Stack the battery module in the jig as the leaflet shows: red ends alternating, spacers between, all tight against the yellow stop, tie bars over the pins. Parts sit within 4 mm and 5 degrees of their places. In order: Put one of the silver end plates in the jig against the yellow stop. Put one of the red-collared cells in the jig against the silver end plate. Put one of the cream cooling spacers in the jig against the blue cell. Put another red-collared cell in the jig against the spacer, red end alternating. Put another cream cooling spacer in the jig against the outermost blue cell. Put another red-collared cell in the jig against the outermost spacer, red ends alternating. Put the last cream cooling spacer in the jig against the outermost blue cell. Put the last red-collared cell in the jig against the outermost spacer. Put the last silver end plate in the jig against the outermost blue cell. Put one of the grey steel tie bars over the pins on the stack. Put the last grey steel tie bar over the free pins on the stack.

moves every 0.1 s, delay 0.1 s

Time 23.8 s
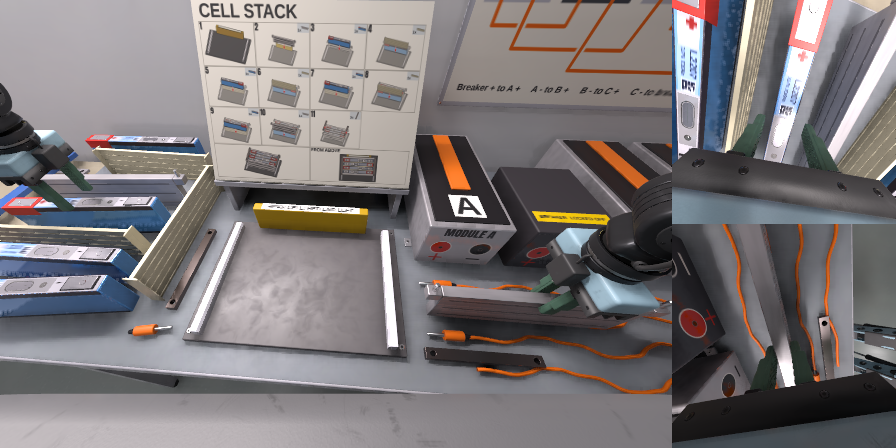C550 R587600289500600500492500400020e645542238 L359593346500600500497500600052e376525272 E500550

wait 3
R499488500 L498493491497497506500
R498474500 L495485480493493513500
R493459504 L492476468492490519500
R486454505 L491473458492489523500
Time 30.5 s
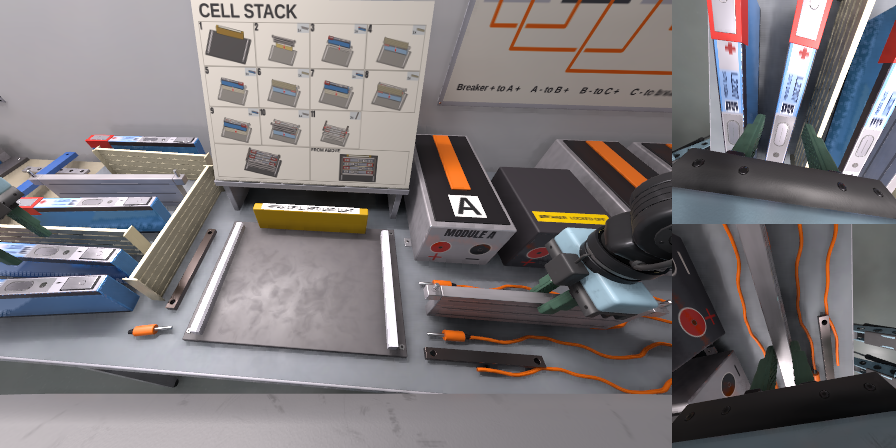C550 R586600289500600500492500400020e645542239 L359593313499600500507500600052e362514240 E500550

hold
hold
hold
R500488500 L500489499500499500500
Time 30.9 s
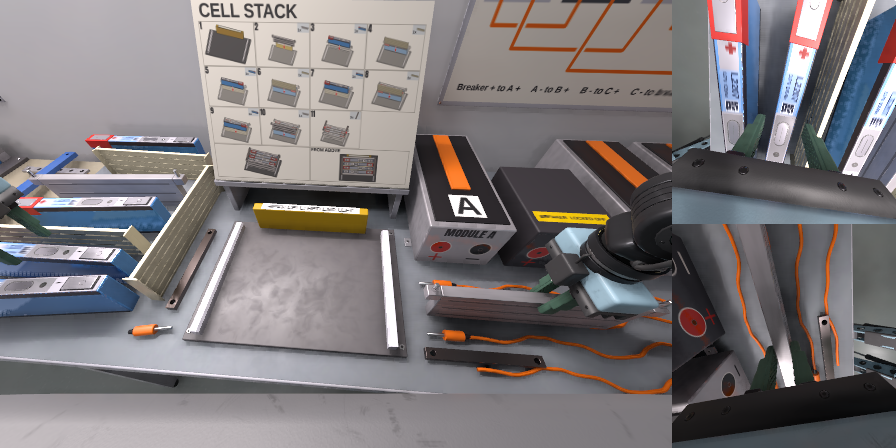C550 R586600289500600500492500400020e645542239 L359592313500600500507500600052e363513240 E500550

R499474500 L500479496
R493460503 L501477483500497500500
R486451506e495484518 L502483469500495500500
R475452511e489480529 L503498463500494500500e496499478
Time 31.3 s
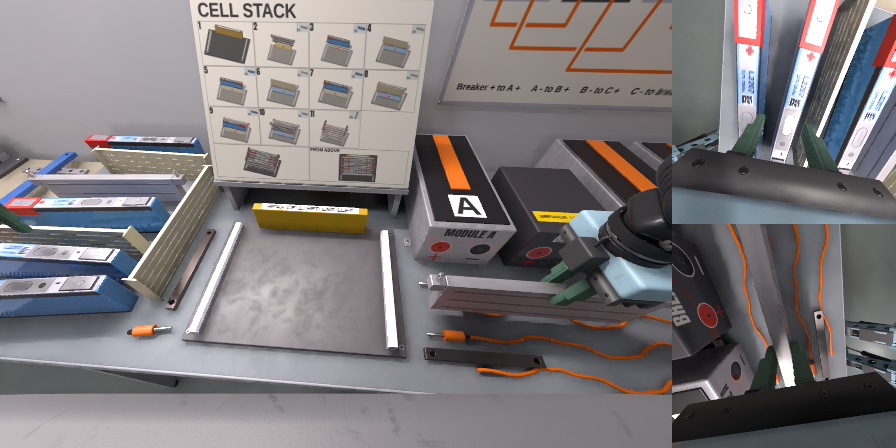C550 R585591289500600499492499400020e644540240 L359585310499600500504500600052e362511235 E500550

R466459516e484478539 L503513463500494500500e500497485
R460470519e478479545 L503523472499495499500e498502478
R456473521e473479546 L501520486e496507489
R453479521e469480545 L500516495
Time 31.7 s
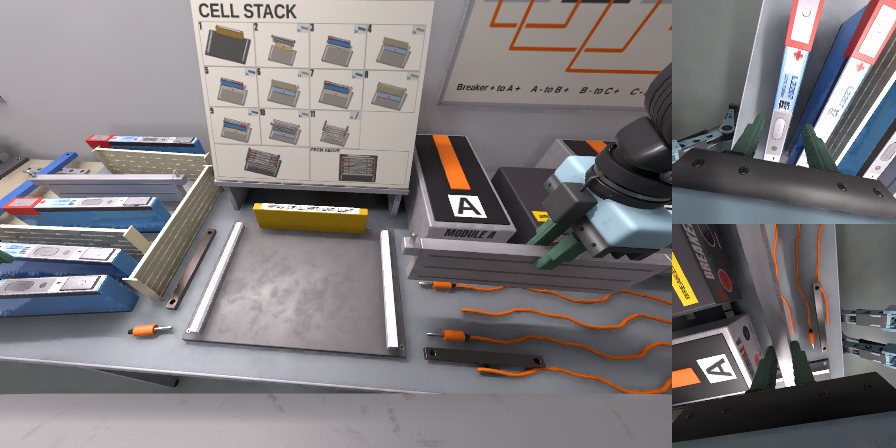C550 R570574296501600499492499400020e638532256 L361590295500600500496500600052e361510223 E500550

R452482522e465482543 L499506499500500500500
R452485522e464484539
R452486522501499501500e461487536
R452487522e460488532
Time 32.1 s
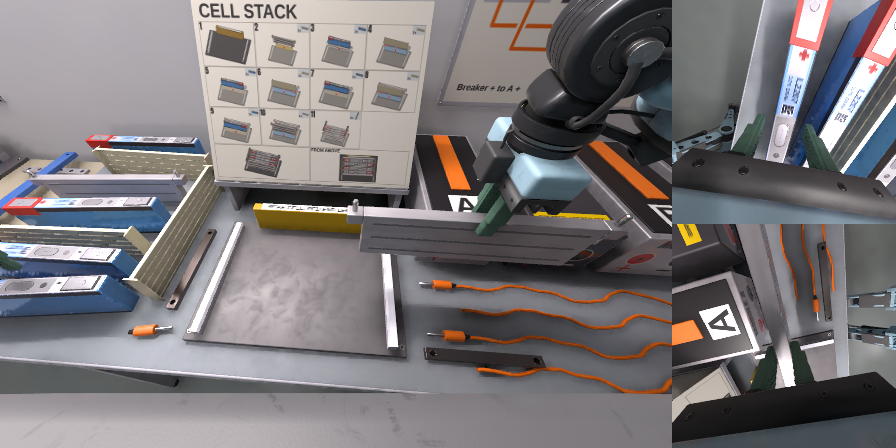C550 R553568304501600499492499400020e623524275 L361593295500600500496500600052e360512222 E500550

R452488522e457488529
R453487522e455486525
R453487521e454489522
R453487521e454492519
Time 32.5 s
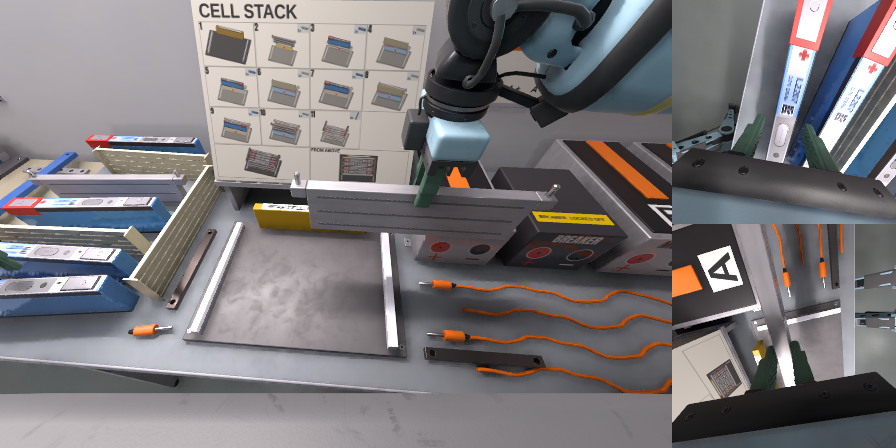C550 R529563315501600500492500400020e604519288 L361593295500600500496500600052e360512222 E500550

R452488522e452493516
R452489523e449492513 L500499500
R453494522e449495510
R454501522e450501508
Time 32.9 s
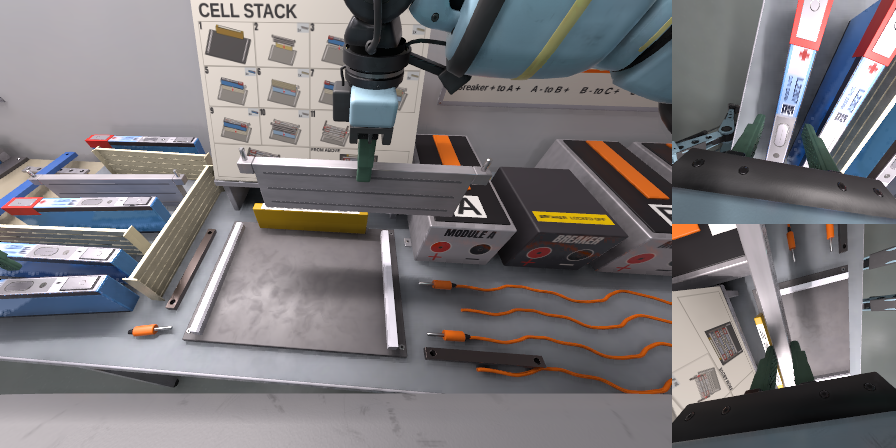C550 R508560324500600500493500400020e582516296 L361593295500600500496500600052e361512222 E500550

R456511521e450507507
R463524518e460513505
R471535515
R482543511
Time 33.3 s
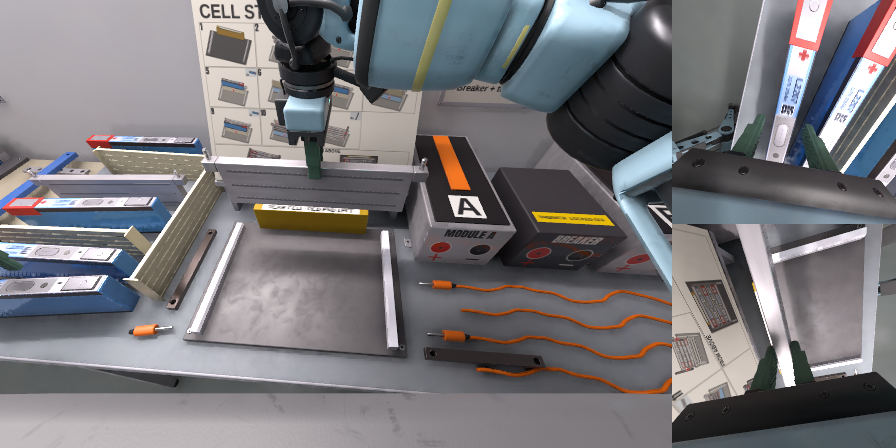C550 R492566332500600500493500400020e562519299 L361593295500600500496500600052e361512222 E500550

R490544506
R497540503
R500530501
R502515500
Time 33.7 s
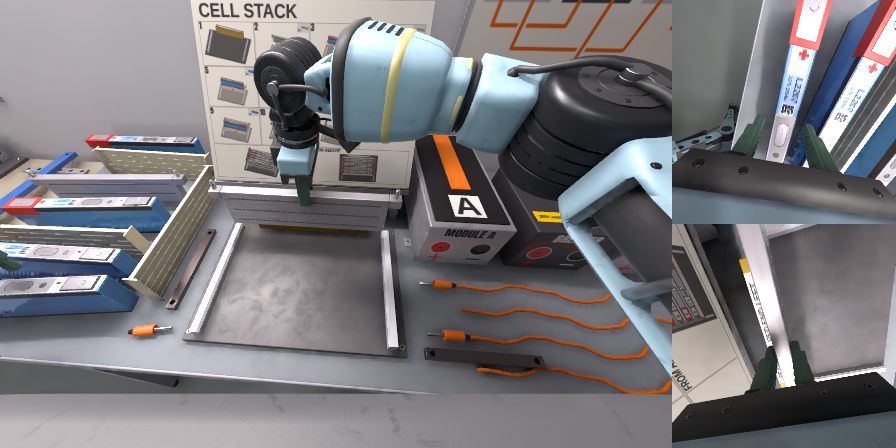C550 R486586334500600500493500400020e556529300 L361593295500600500496500600052e361512222 E500550

hold
hold
hold
R500500500499499500500
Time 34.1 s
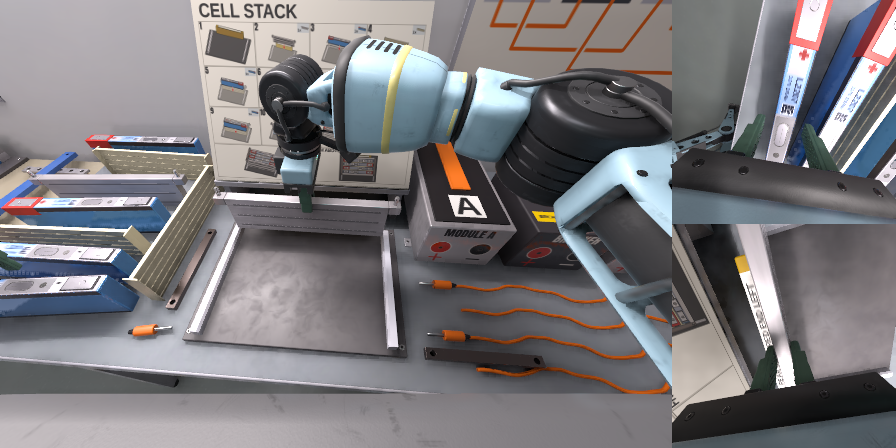C550 R486589335500600500493500400020e556532301 L361593295500600500496500600052e361512222 E500550

R500505501
R500510502499500500500
R500512503
R500511503
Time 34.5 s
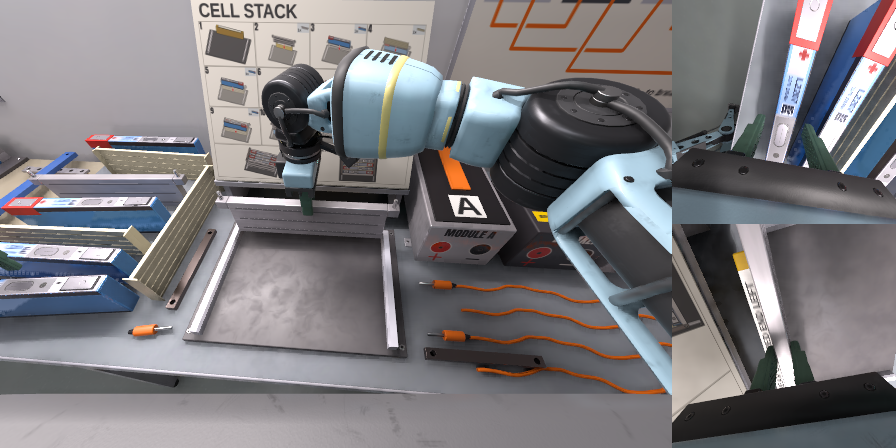C550 R486593335500600499493499400020e556534301 L361593295500600500496500600052e361512222 E500550

R501507503
R501504504
R501503504
hold
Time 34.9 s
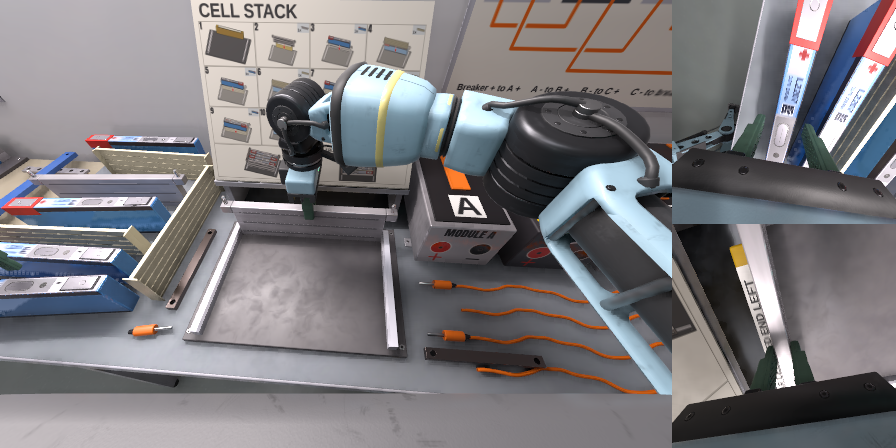C550 R486597337500600498493498400020e555536302 L361593295500600500496500600052e361512222 E500550

hold
hold
Le498505498
Le494516496
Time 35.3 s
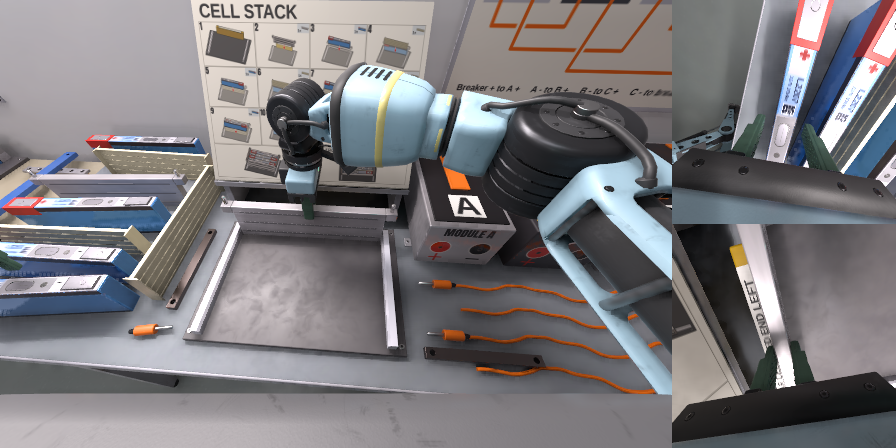C550 R486597337500600498493498400020e554537302 L361593295500600500496500600052e360512222 E500550

Le491525492
Le492525494
Le493524495
Le494524496
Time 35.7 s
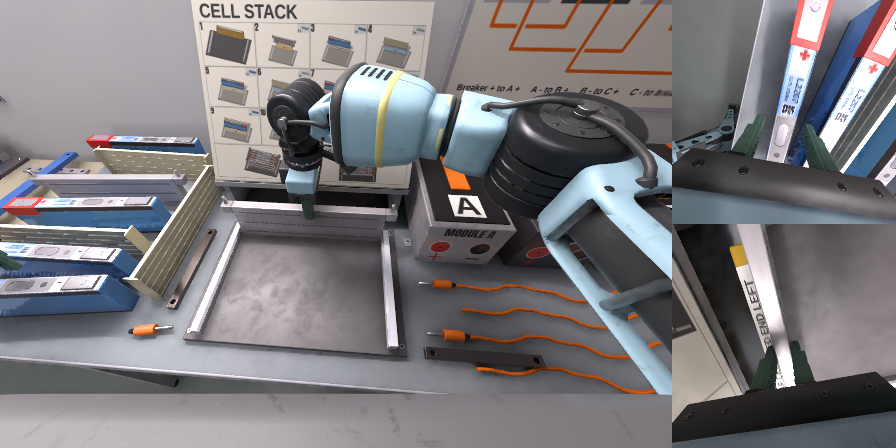C550 R487597337500600498493498400020e555537302 L361593295500600500496500600052e358520220 E500550

Le496520498
Le497517498
Le497516497
Le498513500
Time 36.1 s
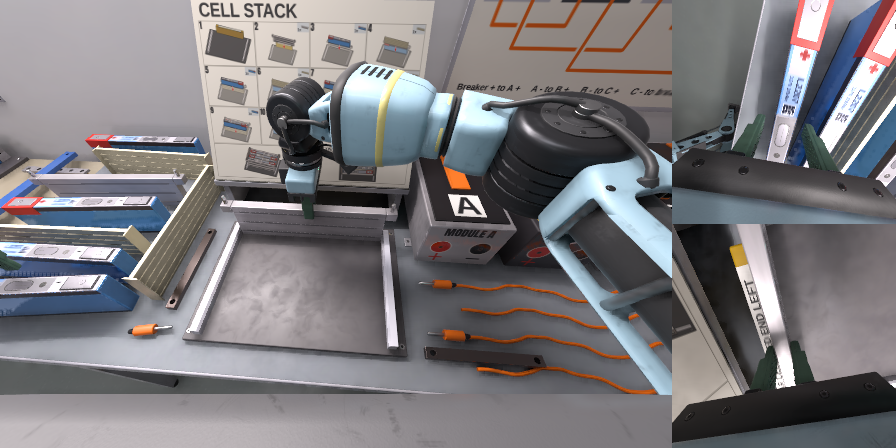C550 R486597337500600498493498400020e555537302 L361593295500600500496500600052e356529218 E500550

Le498513499
hold
Le499509499
hold
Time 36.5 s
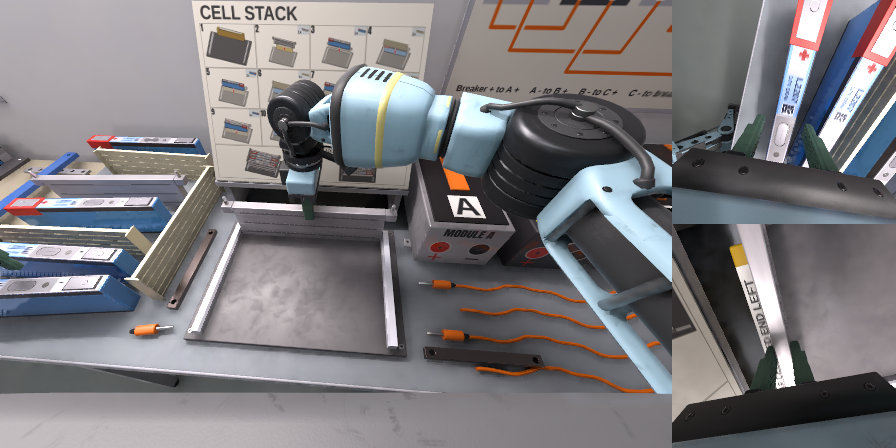C550 R487598337500600498493498400020e555537302 L361593295500600500496500600052e355535218 E500550

Le499509500
hold
Le499507501
hold
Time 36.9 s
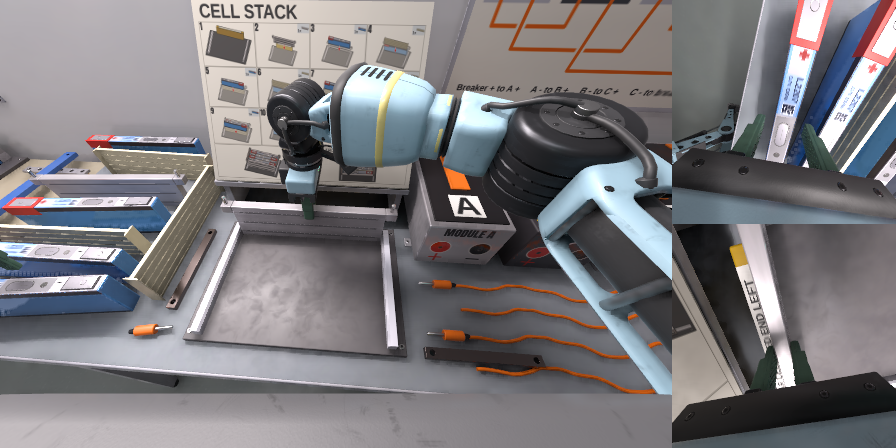C550 R486597337500600498493498400020e555537302 L361593295500600500496500600052e355537218 E500550

Le499505500
hold
hold
hold
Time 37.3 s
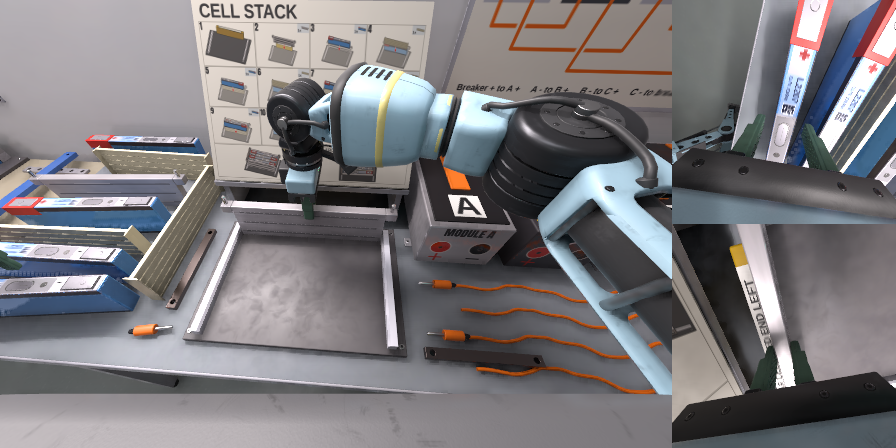C550 R486597337500600498493498400020e555537302 L361593295500600500496500600052e354539218 E500550

R500502502501500499515 L501510502
R501499501501500499509 L502519502500499500500
R500493499 L501522502
R501484499 L500518501500500500460
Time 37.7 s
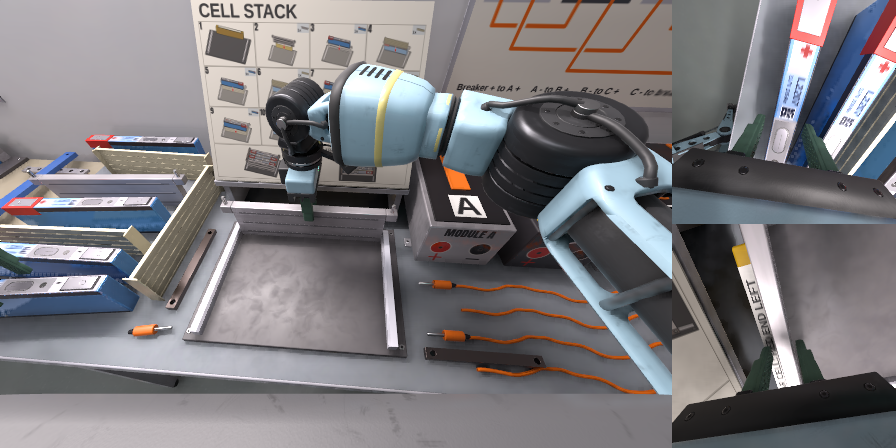C550 R487597337501600499493499400029e554536301 L362598295500600500495500600052e354540218 E500550

R502474499 L500511499500500500460
R507468499500500500521 L500504499500500500460
R522468498 L500499500500500500463
R539473498 L500499501
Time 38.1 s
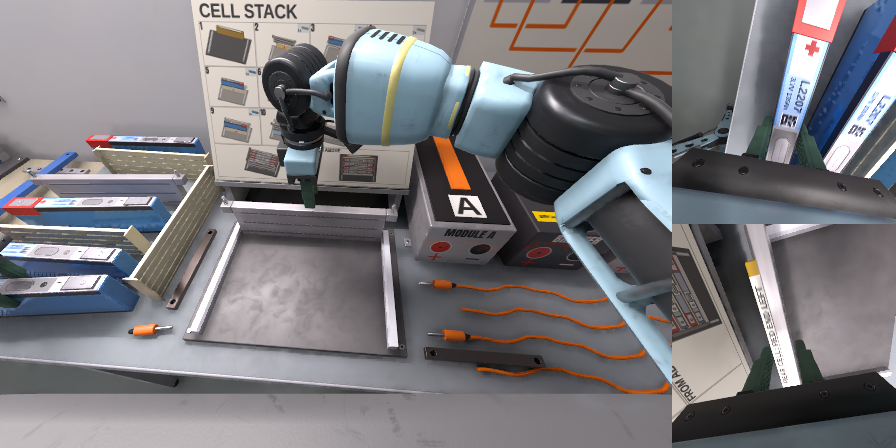C550 R489585337501600499493499400040e556531301 L362602295500600500495500600032e354540219 E500550

R551480497
R554488496e553490493
R556492497
R556494498500500500500
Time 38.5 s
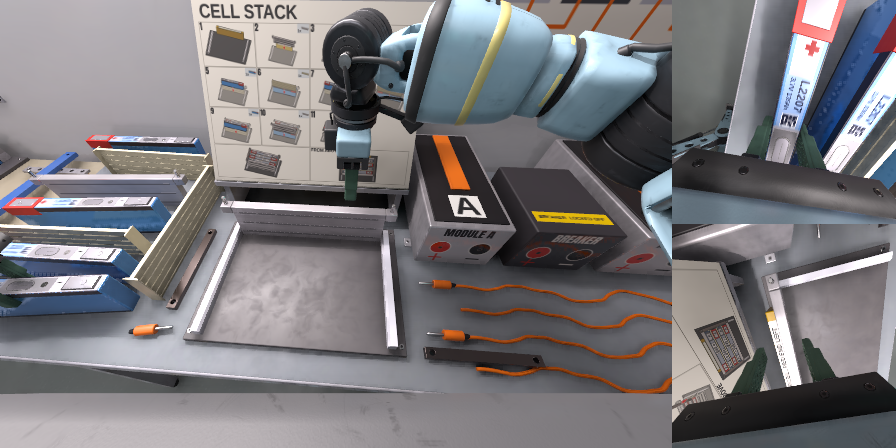C550 R510578336500600500493500400050e575526300 L362602295500600500495500600032e354540219 E500550

R557496498
R557495499
R556495501
R556495504
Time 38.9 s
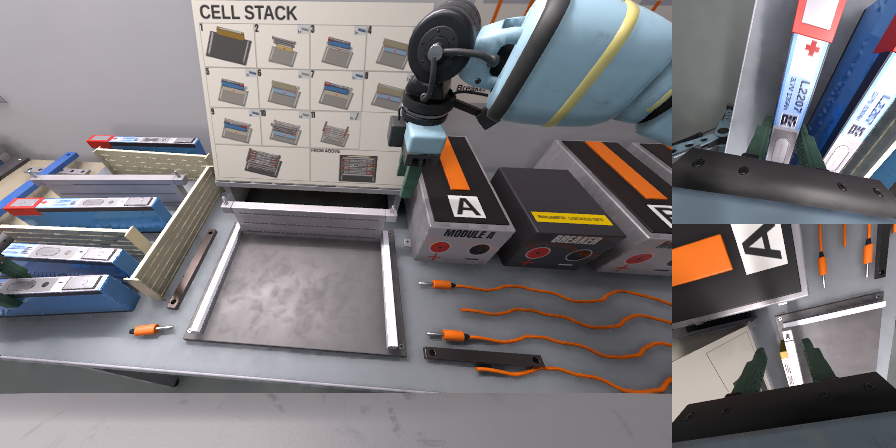C550 R535576335500600500493500400050e597526294 L362602295500600500495500600032e354540219 E500550

R556495506e535500480
R554496509500500500500e529500481
R549497512e522501485
R542497515
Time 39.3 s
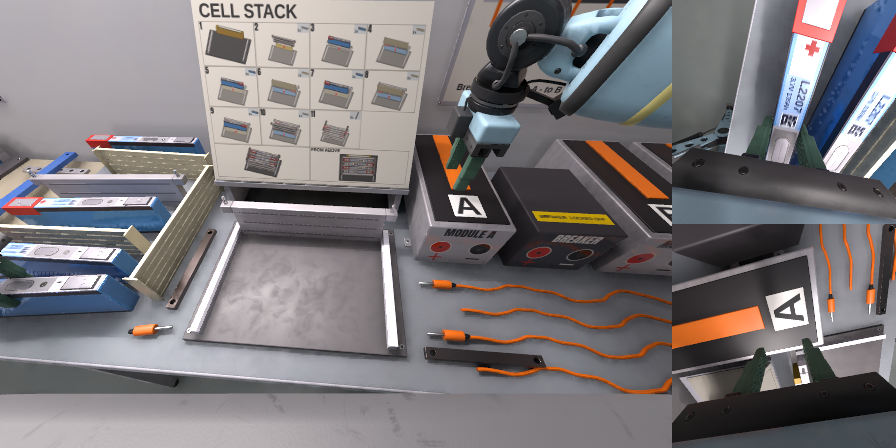C550 R558573338500600500493500400050e612526285 L362602295500600500495500600032e354540219 E500550

R531498515
R520500513
R510500508
hold
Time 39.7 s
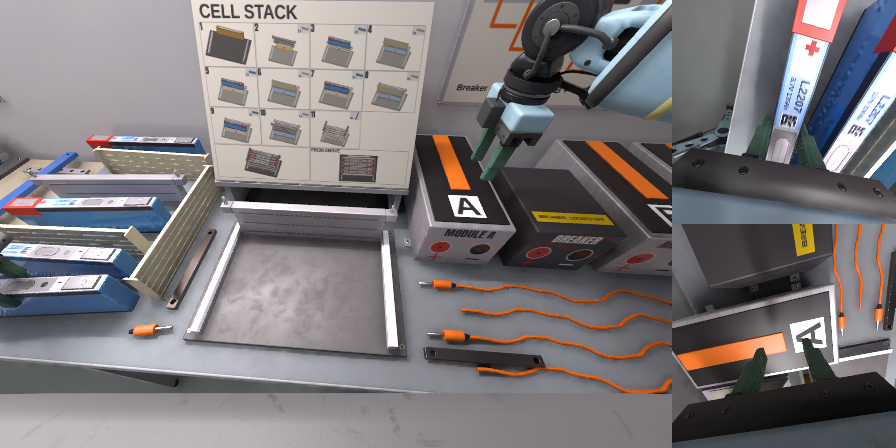C550 R570573344500600500493500400050e616527282 L362602295500600500495500600032e354540219 E500550

R500500501
hold
L500497501
L500487501
L500473501
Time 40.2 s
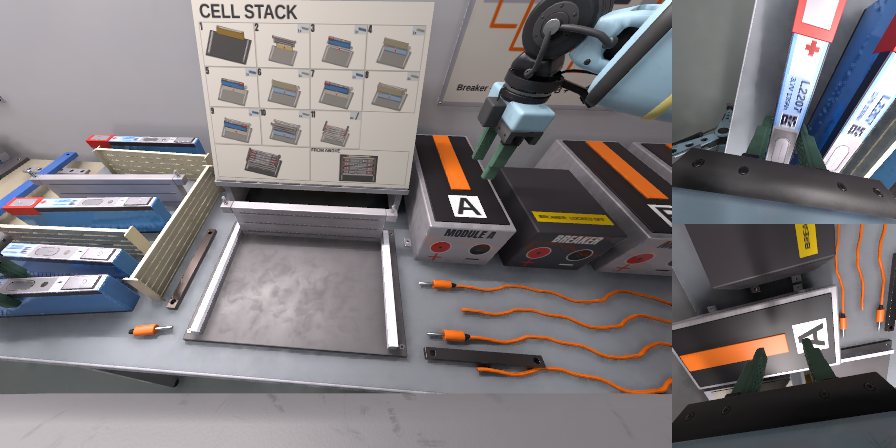C550 R570573344500600500493500400050e616527282 L362602295500600499495501600032e355540219 E500550

L501453501501500501500
L503435500502500501500
L514436503
R502501499 L525446506503501500500
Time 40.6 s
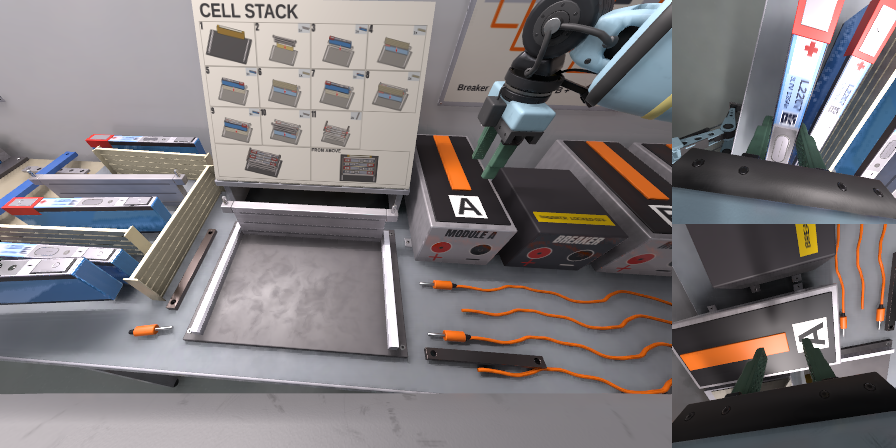C550 R570573344500600500493500400050e616527282 L363584295500600500495500600032e355539219 E500550

L539462509503502500500
L547471510503502500500
L553481511503502500500
L554487511503502500500e505505533
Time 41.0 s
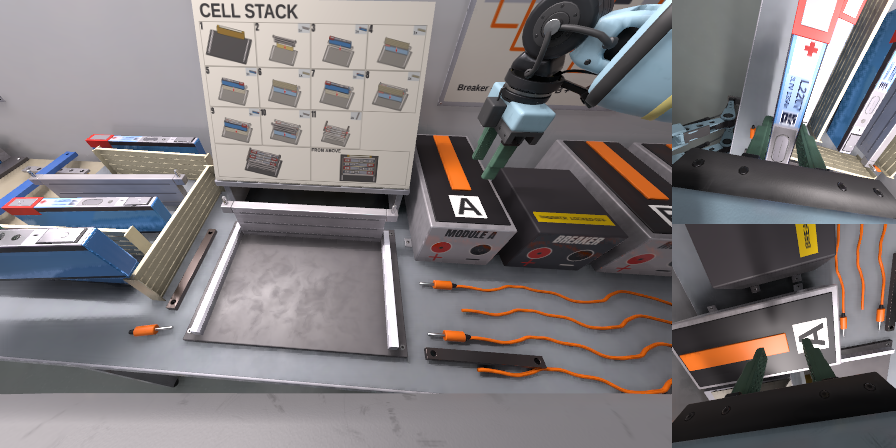C550 R571573344500600500493500400050e616527282 L380571299500600503496497600032e355541227 E500550

L554491511503502500500e507503536
L554491511503503500500
L554492511503503500500
L554491512504503500500
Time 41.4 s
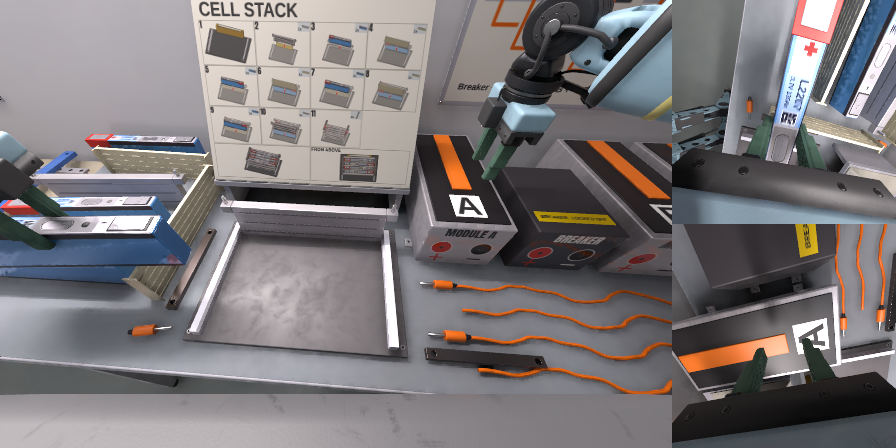C550 R571573344500600500493500400050e616527282 L402570304500600506499494600032e358544242 E500550

L553493511503502500500
L554493511503502500500e519494540
L555493511503503499500e521484537
L554491511504503500500e524484537
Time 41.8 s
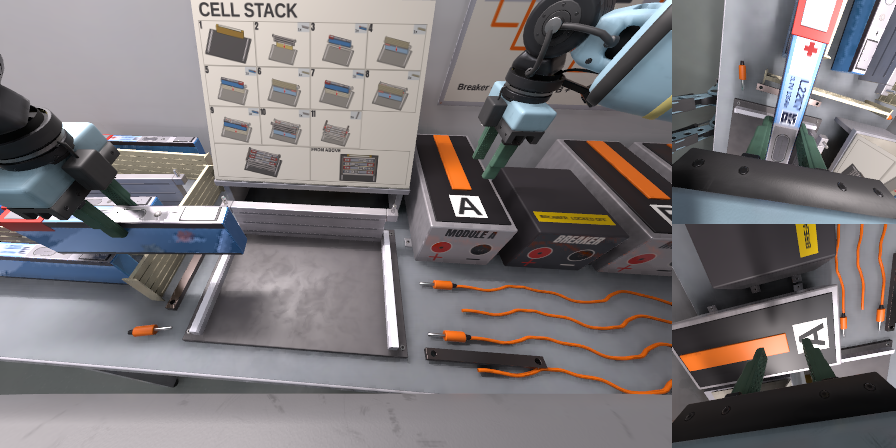C550 R571573344500600500493500400050e616527282 L422570309500600510501490600032e366545260 E500550

L553492510503502500500e528484537
L553492511503502500500e531485536
L553492511503502500500e534488535
L554493511504502499500e539492534
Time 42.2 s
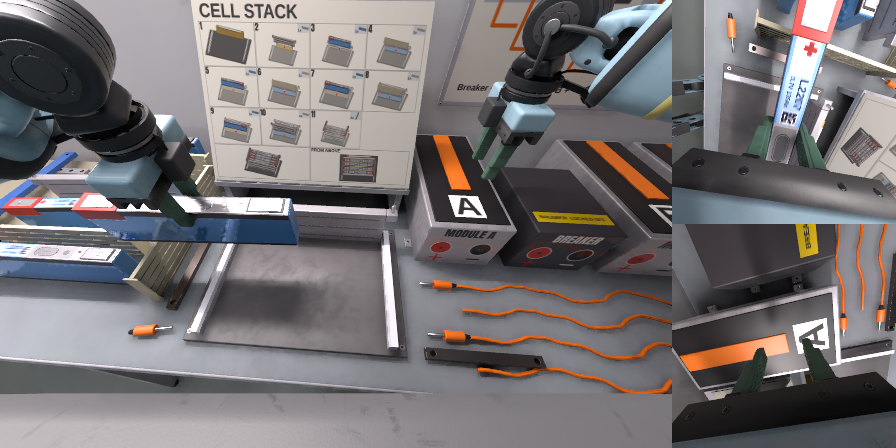C550 R571573344500600500493500400050e616527282 L445569314500599514503486599032e378539276 E500550

L554496511503502499500e540495531
L552499511503502500500e542496528
L550506510503502500500e540500524
L547514509e538505520
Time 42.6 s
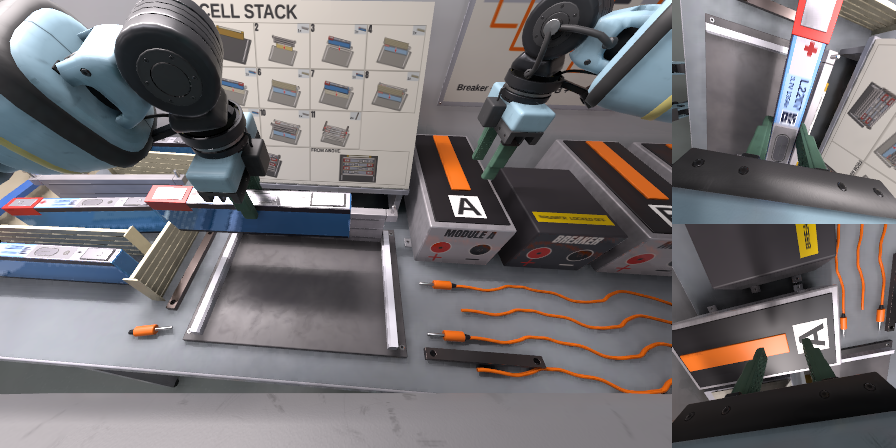C550 R571573344500600500493500400050e616527282 L470571320501598518506482598032e396537290 E500550

L538525507502501500500e529510514
L527532505e521516509
L513531502e510517504
L504523499e502513501
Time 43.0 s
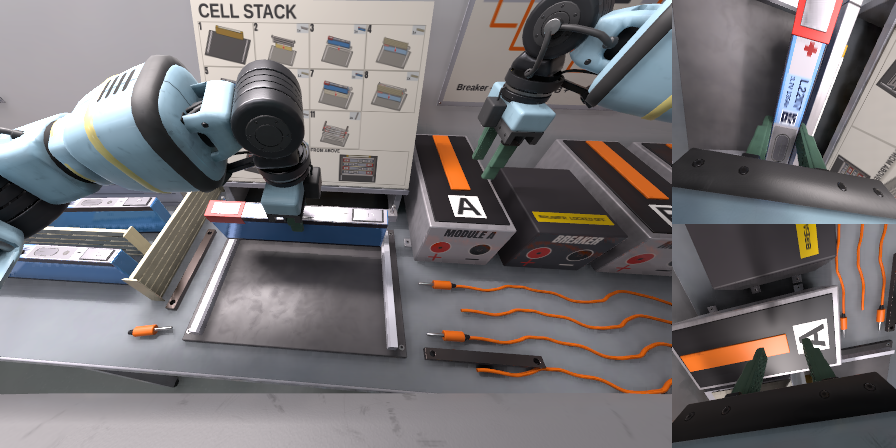C550 R571573344500600500493500400050e616527282 L485585323501598519507481598032e409543297 E500550

L500509499e497505499
L499498499e497500499
Le499497500
hold
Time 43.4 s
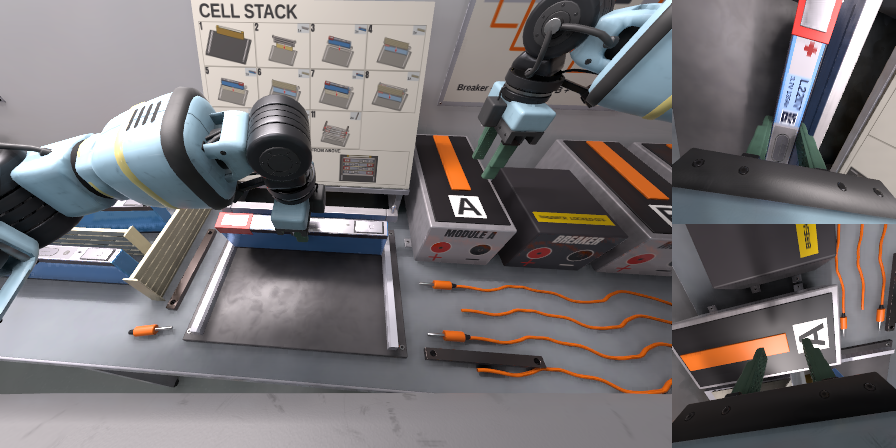C550 R571573344500600500493500400050e616527282 L486591323501598519507481598032e410547297 E500550

L500494500
L501494503502500501500
L501496505503499501500e503496501
L501501505e503499501
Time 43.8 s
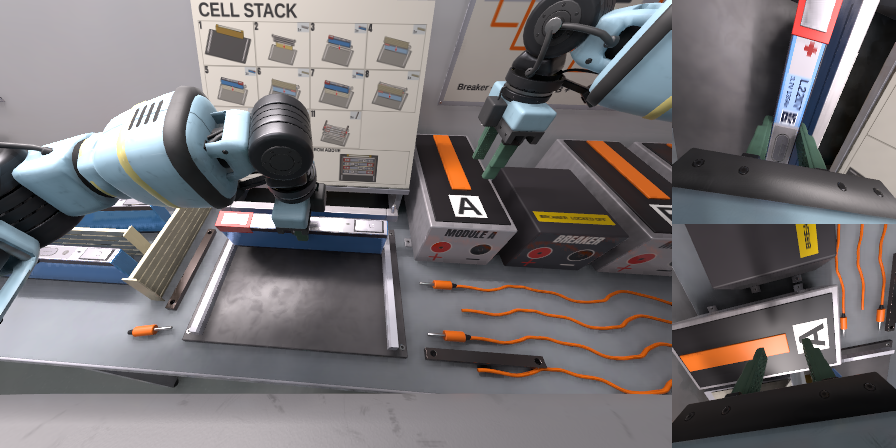C550 R571573344500600500493500400050e616527282 L486591324500598520507480598032e410547297 E500550

L501506503e501503500
L500507502e501504500
L500502502e501501500
L501498504e502499501
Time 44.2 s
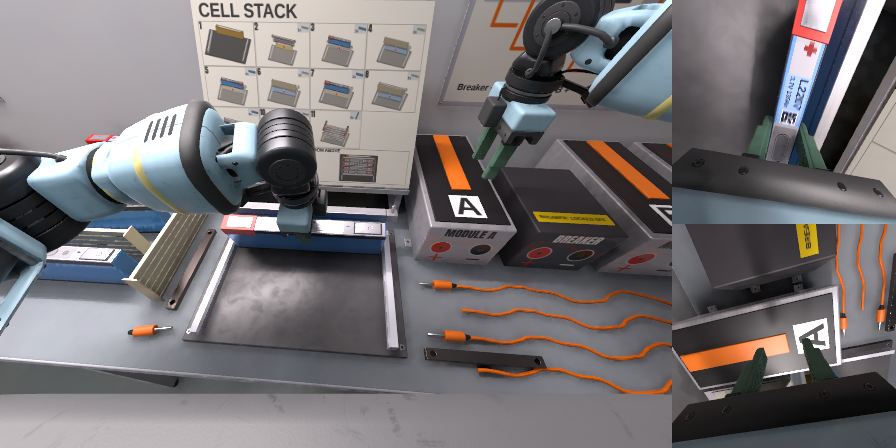C550 R571573344500600500493500400050e616527282 L486595326500598521506479598032e411549297 E500550

L501496506e503497501
L501496506e502498501
L501497504e501499500
L500498502e500499500
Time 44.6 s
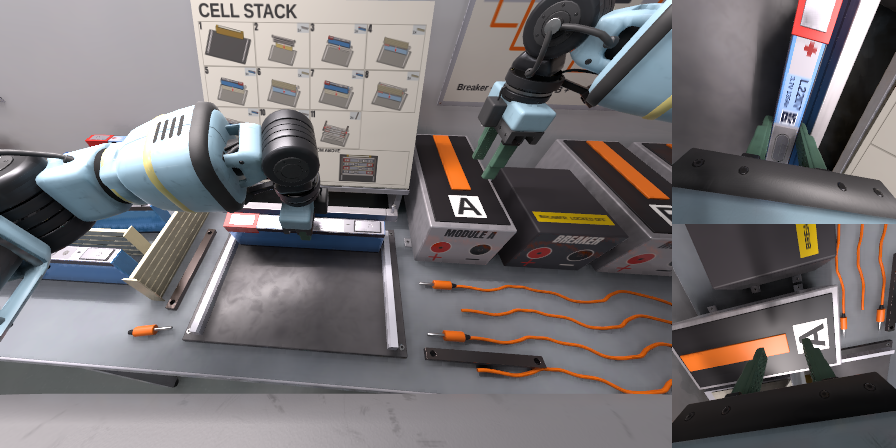C550 R571573344500600500493500400050e616527282 L486597328500598520506480598032e412549297 E500550

L500498501502500500500e500499500
Le499499500
hold
L500503501501500500515
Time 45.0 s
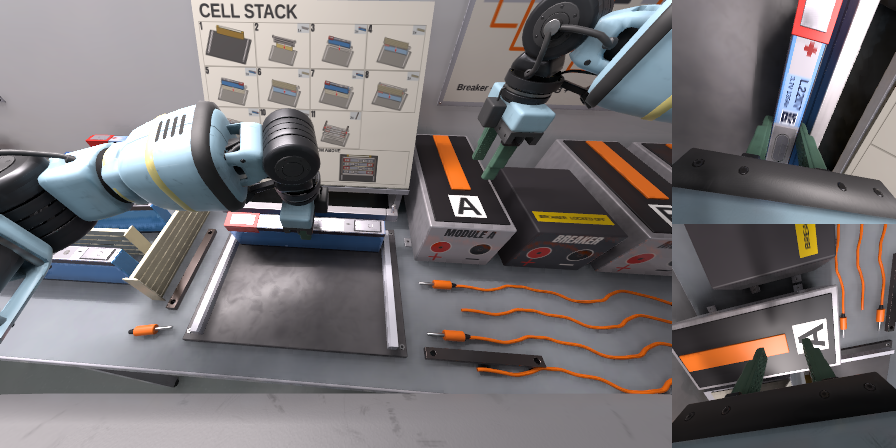C550 R571573344500600500493500400050e616527282 L486597329500598520506480598032e412550298 E500550

L500502499501500500506
L500500496
L500494498
L500487498
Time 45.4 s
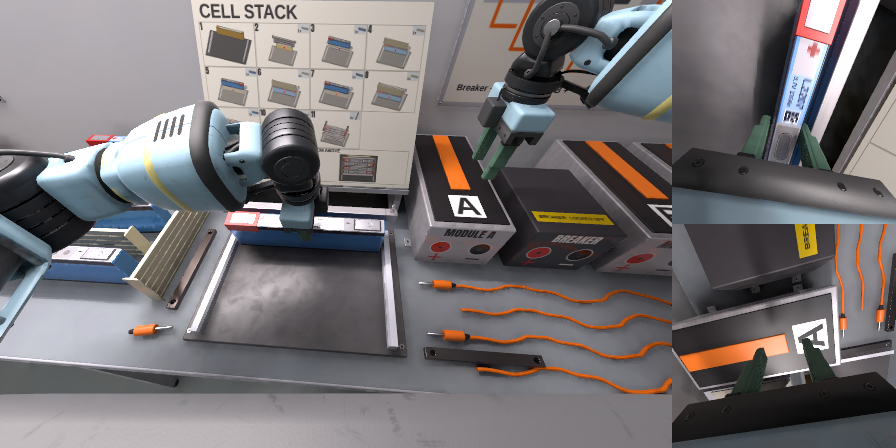C550 R571573344500600500493500400050e616527282 L486596328500598521506479598038e412550298 E500550

L499478498e500485501
L495472499500499500490
L482471502499494500500
L468474506498487500500
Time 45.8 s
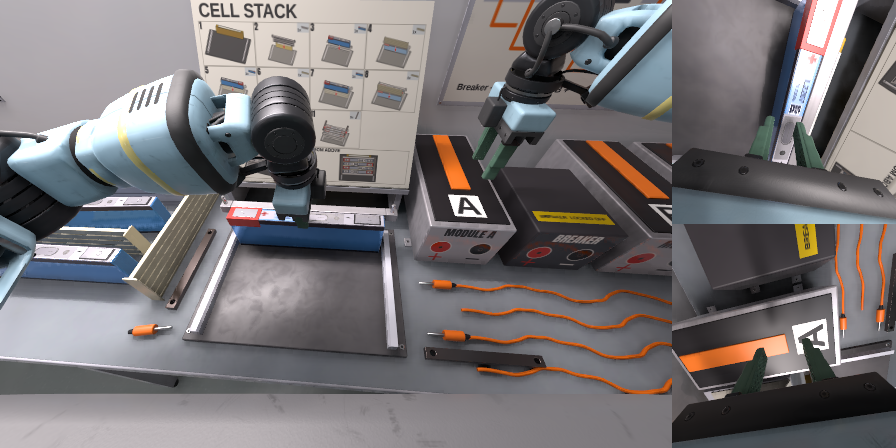C550 R571573344500600500493500400050e616527282 L485586328500598521505479598028e411544298 E500550

L456482508497479500500
L451490508497474500500
L452495507496471499500
L454498507496470499500e473498485
